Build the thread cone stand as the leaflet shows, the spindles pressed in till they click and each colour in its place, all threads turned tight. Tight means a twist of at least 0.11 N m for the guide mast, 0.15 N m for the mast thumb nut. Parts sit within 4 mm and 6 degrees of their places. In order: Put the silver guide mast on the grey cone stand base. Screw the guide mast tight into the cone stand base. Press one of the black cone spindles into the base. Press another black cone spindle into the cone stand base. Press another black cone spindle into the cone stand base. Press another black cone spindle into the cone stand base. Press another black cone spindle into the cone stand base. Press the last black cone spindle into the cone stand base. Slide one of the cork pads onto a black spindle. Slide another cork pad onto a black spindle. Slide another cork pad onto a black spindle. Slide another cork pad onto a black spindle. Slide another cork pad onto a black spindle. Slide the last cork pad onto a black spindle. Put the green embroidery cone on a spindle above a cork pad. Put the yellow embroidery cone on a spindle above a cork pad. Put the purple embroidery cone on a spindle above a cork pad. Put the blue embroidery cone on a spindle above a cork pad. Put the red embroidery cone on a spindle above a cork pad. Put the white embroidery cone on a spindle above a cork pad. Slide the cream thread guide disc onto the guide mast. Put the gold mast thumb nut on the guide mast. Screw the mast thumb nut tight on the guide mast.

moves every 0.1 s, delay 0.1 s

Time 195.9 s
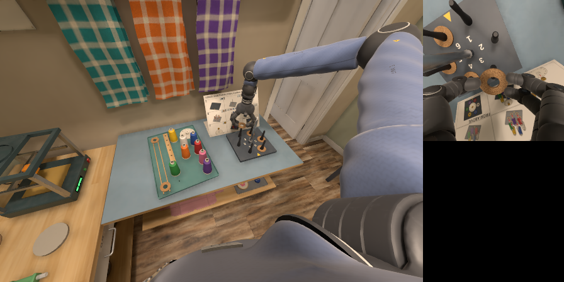C547 R550659434500600500403500523044t500465660i515532660m485532660e625529368

R498540498e490518509
R499539499e492523508
R499532499e497526505
R500524498e502527502
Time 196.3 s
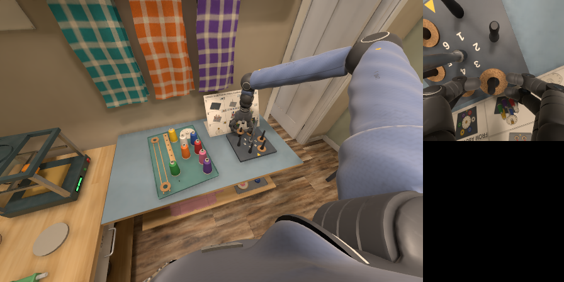C547 R550676433500600499403501523044t500465660i515532660m485532660e622538371

R500517498e502522501
R499513498t500514494i500490497m500490497
R499507499t500505498i500496499m500496499
Rt500499501i500501500m500501500
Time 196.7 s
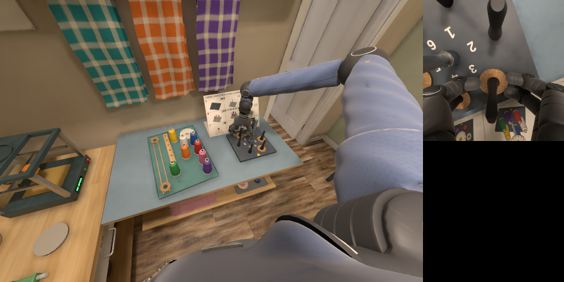C547 R550684433500600499403500523044t500465660i515532660m485532660e622544372

Rt500498504i500502500m500502500
Rt500498503
R499499499t500499502i500502500m500502500
hold
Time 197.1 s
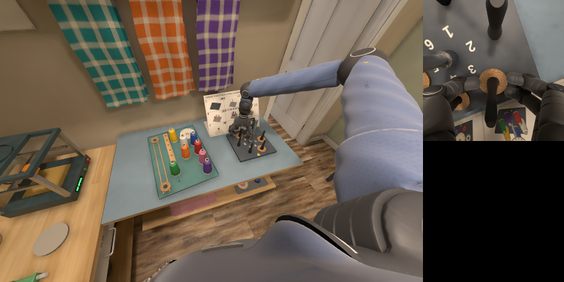C547 R550684433500600500403500523047t500464662i515533660m485533660e622544372

hold
Rt500499500
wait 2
R500481499t500500499
R499462498t500501498
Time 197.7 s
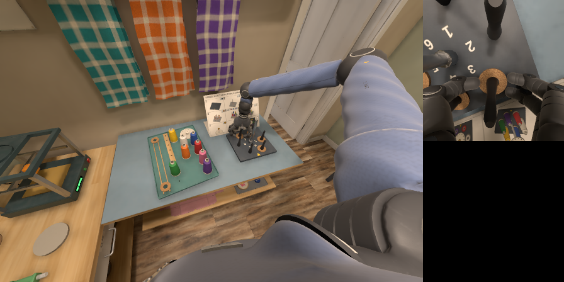C547 R550682433500600500403500523048t500463661i515534660m485534660e623543371

R495449498t500501499i500502502m500502502e505479495
R491447497500499500500t500500501e500476497
R481450498500497499500t500499501e492479502
R470458498499494499500e482482508
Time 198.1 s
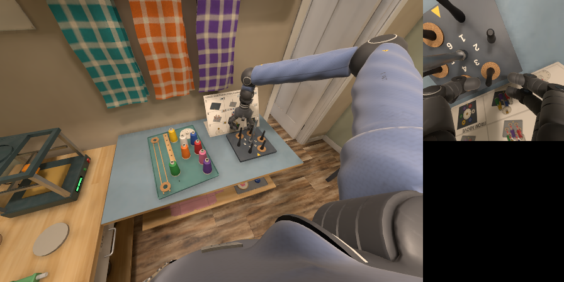C547 R546660433500600501402499521050t500463661i515536662m485536662e624533369

R459470499499488500500e471484514
R454481498499484500500e466487516
R452491497500482499500
R451495495500481500500
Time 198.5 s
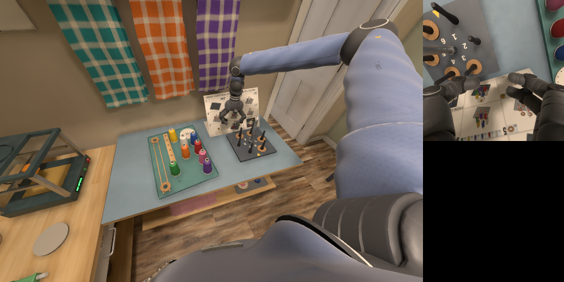C547 R527652433500600500400500499050t500463661i515536662m485536662e611526375

R452498491500481500500
R453499487500481500500e466496513
R454499481500481500500e467495511
R456498476500481500500e471496509
